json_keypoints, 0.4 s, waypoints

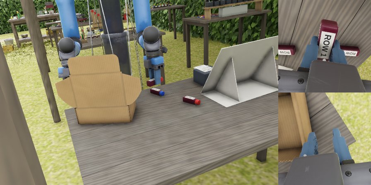R 491 -123 116, 31 1 -95, 2 -100 0, 31. L 426 274 119, 0 1 -100, -75 -66 0, 26. Base. Camera 1539 328 536, -91 -11 -39, -8 99 -11
{"right": {"points": [454.2, -124.0, 230.0, 490.7, -97.7, 115.9, 491.6, -148.9, 115.8]}, "left": {"points": [425.7, 273.6, 238.6, 408.7, 259.3, 118.5, 442.9, 289.2, 118.7]}, "base": [0.0, 0.0, 0.000]}

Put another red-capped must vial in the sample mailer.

{"right": {"points": [454.2, -124.2, 230.1, 490.7, -97.8, 116.0, 491.5, -149.0, 115.9]}, "left": {"points": [484.5, 159.5, 238.8, 476.7, 139.7, 118.8, 491.9, 179.5, 118.8]}, "base": [0.1, 0.1, 0.000]}
